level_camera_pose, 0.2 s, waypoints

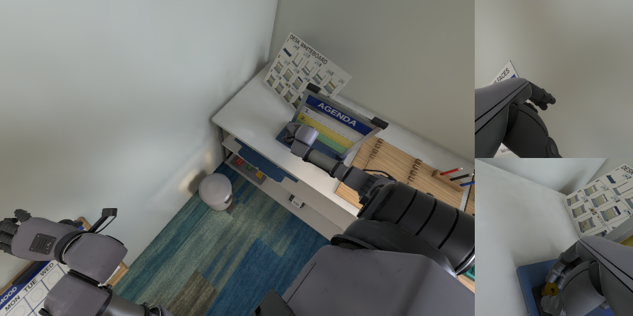R 272 829 487, 0 100 -1, -3 1 100, 17, tips 14 29 124, 22 61 124, 5 62 124, -11 40 60, -27 37 55. L -475 472 34, -66 71 26, 72 69 -9, 96, tips 15 12 123, 26 -105 124, 5 -106 125, -16 -106 122, -40 -102 103. Base. Camera 869, 0 92 40, 100 0 0
R568707372500600499497501600017t500500500i500500500m500500500r500500500l500500500 L381618258434571526572569491096t500500500i500500500m500500500r500500500l500500500 B500500500

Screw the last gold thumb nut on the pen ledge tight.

R569707372500600499548501588002t503523492i499490497m500492497r500501497l500501498 L381618259
